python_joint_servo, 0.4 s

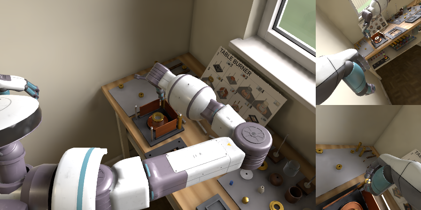R joints 103 73 -82 117 50 -74 71, 696 -395 118, -1 1 -100, 93 -36 -1, 15, tips 20 39 153, 34 75 154, 9 74 154. L joints 67 47 -15 137 85 -98 5, 501 170 257, 1 0 -100, -49 87 0, 58, tips 21 -19 153, 30 -97 154, 6 -97 155. Torso joints 452. Base. Camera -247 -382 1100, 66 1 -75, 1 -100 0
right.servo_j([1.802, 1.269, -1.436, 2.046, 0.880, -1.286, 1.240])
right.gripper.move(0.015)
right.move_thumb(0.020, 0.039, 0.153)
right.move_index(0.034, 0.075, 0.154)
right.move_middle(0.009, 0.074, 0.154)
left.servo_j([1.163, 0.827, -0.261, 2.386, 1.489, -1.710, 0.091])
left.gripper.move(0.058)
left.move_thumb(0.021, -0.019, 0.153)
left.move_index(0.030, -0.097, 0.154)
left.move_middle(0.006, -0.097, 0.155)
torso.move(0.452)
base.move(0.000, 0.000, 0.000)

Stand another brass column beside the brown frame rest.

right.servo_j([1.825, 1.266, -1.411, 2.043, 0.913, -1.316, 1.216])
right.gripper.move(0.020)
right.move_thumb(0.021, 0.036, 0.153)
right.move_index(0.034, 0.079, 0.154)
right.move_middle(0.009, 0.080, 0.154)
left.servo_j([1.162, 0.827, -0.260, 2.387, 1.490, -1.710, 0.091])
left.move_thumb(0.022, -0.019, 0.153)
left.move_index(0.030, -0.096, 0.155)
left.move_middle(0.006, -0.097, 0.154)
